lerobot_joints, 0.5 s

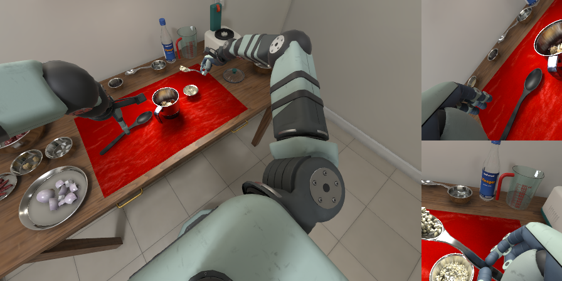R joints 114 42 16 58 -6 -25 1, 667 -404 146, 16 56 -81, 91 -41 -11, 2, tips 15 27 90, 16 46 92, 5 38 52, -9 37 47. L joints 137 5 62 103 61 -4 6, 503 -1 260, 0 0 -100, -100 0 0, 81, tips 13 10 103, 18 -89 104, 3 -89 105, -11 -90 102. Torso joints 685. Camera 109 -43 642, 40 -30 -86, -60 -80 0
{"right_j1.pos": 114.4, "right_j2.pos": 41.6, "right_j3.pos": 15.5, "right_j4.pos": 58.4, "right_j5.pos": -6.2, "right_j6.pos": -25.4, "right_j7.pos": 1.2, "right_grip.pos": 2, "right_thumb_x.pos": 14.9, "right_thumb_y.pos": 27.3, "right_thumb_z.pos": 90.2, "right_index_x.pos": 15.5, "right_index_y.pos": 45.6, "right_index_z.pos": 92.0, "right_middle_x.pos": 5.4, "right_middle_y.pos": 37.6, "right_middle_z.pos": 52.4, "right_ring_x.pos": -8.7, "right_ring_y.pos": 36.5, "right_ring_z.pos": 46.9, "left_j1.pos": 137.3, "left_j2.pos": 4.7, "left_j3.pos": 62.0, "left_j4.pos": 102.6, "left_j5.pos": 61.4, "left_j6.pos": -4.3, "left_j7.pos": 6.4, "left_grip.pos": 100, "left_thumb_x.pos": 12.6, "left_thumb_y.pos": 10.3, "left_thumb_z.pos": 103.3, "left_index_x.pos": 17.7, "left_index_y.pos": -89.0, "left_index_z.pos": 104.3, "left_middle_x.pos": 3.4, "left_middle_y.pos": -89.5, "left_middle_z.pos": 105.3, "left_ring_x.pos": -10.6, "left_ring_y.pos": -90.1, "left_ring_z.pos": 102.1, "t1.pos": 685.2}

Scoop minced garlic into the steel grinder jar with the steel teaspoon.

{"right_j1.pos": 125.5, "right_j2.pos": 33.1, "right_j3.pos": 12.9, "right_j4.pos": 75.6, "right_j5.pos": 3.2, "right_j6.pos": -17.1, "right_j7.pos": 4.2, "right_grip.pos": 0, "right_thumb_x.pos": 15.0, "right_thumb_y.pos": 31.7, "right_thumb_z.pos": 88.1, "right_index_x.pos": 16.4, "right_index_y.pos": 40.2, "right_index_z.pos": 88.7, "right_middle_x.pos": 5.4, "right_middle_y.pos": 37.6, "right_middle_z.pos": 52.4, "right_ring_x.pos": -8.7, "right_ring_y.pos": 36.6, "right_ring_z.pos": 46.8, "left_j1.pos": 137.3, "left_j2.pos": 4.6, "left_j3.pos": 62.0, "left_j4.pos": 102.5, "left_j5.pos": 61.5, "left_j6.pos": -4.3, "left_j7.pos": 6.4, "left_grip.pos": 100, "left_thumb_x.pos": 12.6, "left_thumb_y.pos": 10.3, "left_thumb_z.pos": 103.3, "left_index_x.pos": 17.7, "left_index_y.pos": -89.0, "left_index_z.pos": 104.3, "left_middle_x.pos": 3.4, "left_middle_y.pos": -89.5, "left_middle_z.pos": 105.3, "left_ring_x.pos": -10.6, "left_ring_y.pos": -90.1, "left_ring_z.pos": 102.1, "t1.pos": 685.2}
